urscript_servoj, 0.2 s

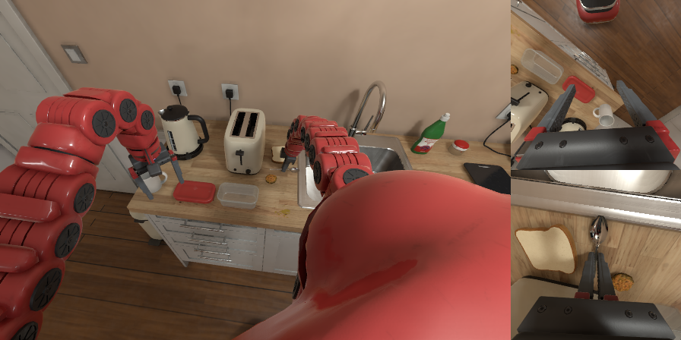R joints 59 31 -12 -7 10 -17 -89, 589 -557 17, 21 0 -98, -72 68 -15, 5. L joints 27 36 -34 5 18 -38 47, 590 -70 275, 0 0 -100, 0 100 0, 80. Torso joints 817. Camera 147 -49 771, 52 -40 -76, -61 -79 0
servoj([1.0359, 0.5332, -0.2021, -0.1290, 0.1696, -0.3048, -1.5492]) # right
rq_move(238) # right
servoj([0.4725, 0.6271, -0.5910, 0.0798, 0.3135, -0.6640, 0.8235]) # left
rq_move(0) # left
set_torso([0.817])

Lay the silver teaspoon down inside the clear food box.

servoj([0.9615, 0.5427, -0.1534, -0.1467, 0.1859, -0.2924, -1.5871]) # right
rq_move(255) # right
servoj([0.4758, 0.6267, -0.5930, 0.0797, 0.3128, -0.6634, 0.8238]) # left
set_torso([0.819])
